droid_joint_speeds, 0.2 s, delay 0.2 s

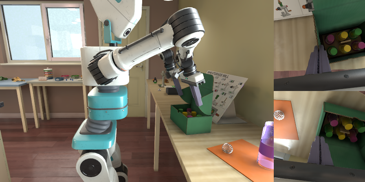R joints 119 29 -114 111 -91 64 69, 498 -83 171, 38 8 -92, -21 98 0, 2. L joints 115 35 -108 119 84 -75 86, 470 124 171, 39 2 -92, 4 -100 0, 2. Torso joints 384. Base. Camera 135 -845 420, 6 97 -23, 100 -6 0

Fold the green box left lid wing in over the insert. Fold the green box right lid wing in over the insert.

[0.07, -0.09, -0.33, 0.68, -1.14, -0.08, 1.27, 1.00, -0.01, -0.25, -0.29, 0.56, -0.89, -0.15, 1.07, 1.00, -0.003, 0.000, 0.000, 0.00]
